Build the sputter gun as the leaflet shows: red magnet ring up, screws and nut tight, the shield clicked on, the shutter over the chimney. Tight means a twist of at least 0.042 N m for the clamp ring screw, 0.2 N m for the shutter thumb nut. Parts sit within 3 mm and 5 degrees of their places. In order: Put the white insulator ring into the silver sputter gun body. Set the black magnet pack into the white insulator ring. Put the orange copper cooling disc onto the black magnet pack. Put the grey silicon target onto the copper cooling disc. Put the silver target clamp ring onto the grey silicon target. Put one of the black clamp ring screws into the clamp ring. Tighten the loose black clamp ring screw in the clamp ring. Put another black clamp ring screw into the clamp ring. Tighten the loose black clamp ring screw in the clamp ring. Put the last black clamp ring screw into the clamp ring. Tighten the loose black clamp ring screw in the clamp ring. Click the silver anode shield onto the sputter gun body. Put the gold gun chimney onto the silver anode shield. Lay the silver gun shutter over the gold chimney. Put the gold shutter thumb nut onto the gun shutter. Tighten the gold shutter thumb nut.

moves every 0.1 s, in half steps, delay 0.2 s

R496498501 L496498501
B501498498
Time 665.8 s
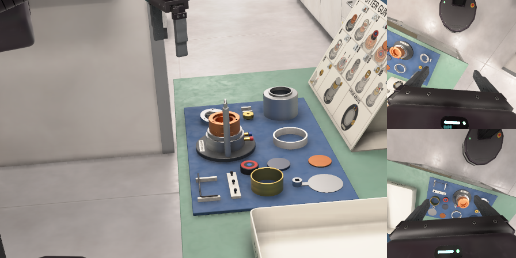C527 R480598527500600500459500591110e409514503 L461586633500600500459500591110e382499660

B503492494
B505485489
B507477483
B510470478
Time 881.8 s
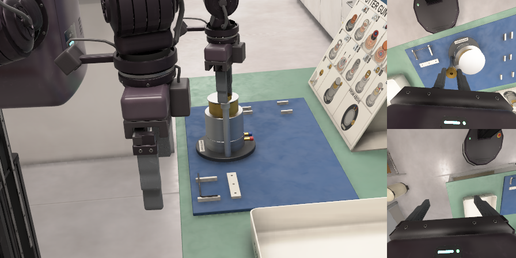C527 R482598403500600500503500600110e407514412 L506634542500600500532500595025e484539608

L498504502500592500500
L498504502500592498500e496482491
L498502502500584498500
L497498503500552500500
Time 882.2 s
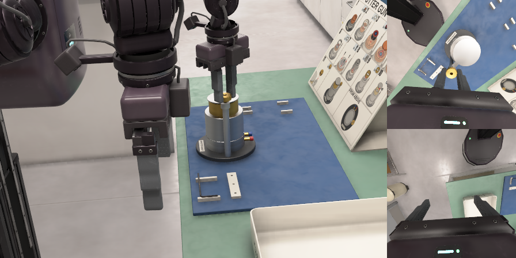C527 R482598403500600500503500600110e407514412 L506634542500600500581500559025e483537607

L497494503
L497492503500504500500
hold
hold
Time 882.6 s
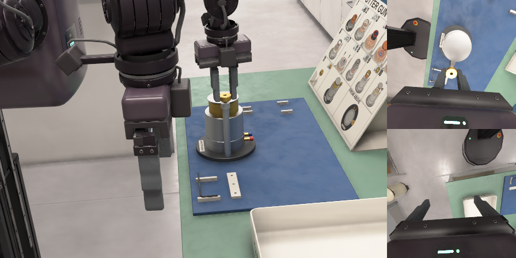C527 R482598402500600500503500600110e407514412 L506634542500600500598500522025e482534607

L498496502500548500500
L498500502500596500500e495480487
L498500502500610498500
L498500502500612500500
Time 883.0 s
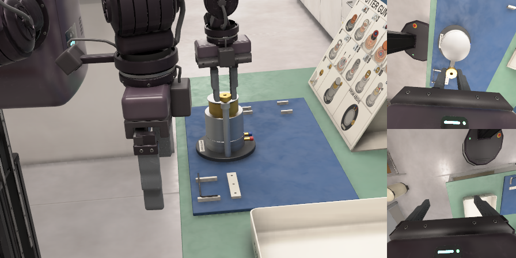C527 R482598403500600500503500600110e407514412 L506634542500600500599500516025e482533606

L498500502500612500500e492476483
L498500502500612498500
L498500502500610498500
L498500502500612500500e501496494
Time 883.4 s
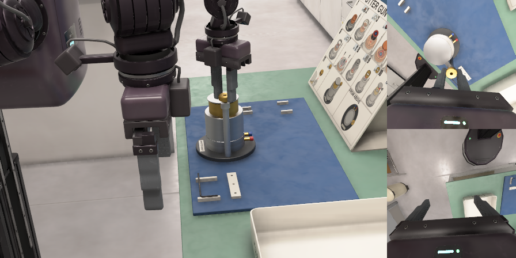C527 R482598403500600500503500600110e407515412 L506634542500600500570500428025e480528603

L498500502500612500500
L498500502500612498500e502502500
L498500502500612498500
L497500503500612500500e502500500
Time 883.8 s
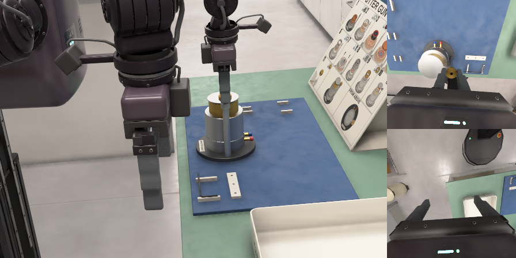C527 R482598403500600500503500600110e407514412 L506634542500600500491500400025e479525601

L497500503500612500500
L497500503500612500500e502504502
L497500503500612500500
L497500503500610500500e501500496
